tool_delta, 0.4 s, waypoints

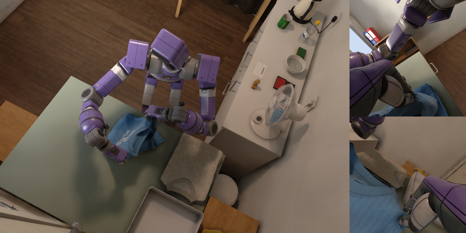R -31 1443 379, 13 99 -6, 89 -15 -43, 3, tips 16 28 124, 21 47 125, 3 45 124, -13 47 122. L 107 1417 616, -16 98 6, 92 17 -35, 0, tips 16 -40 125, 21 -51 126, 5 -51 126, -13 -47 121. Base. Camera 2426, 15 91 40, 99 -16 0

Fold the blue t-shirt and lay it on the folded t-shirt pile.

R500474469498500500497t504537484i497480489m502492495r500500500 L505459475500500500501t505464480i498523488m499511493r500499500
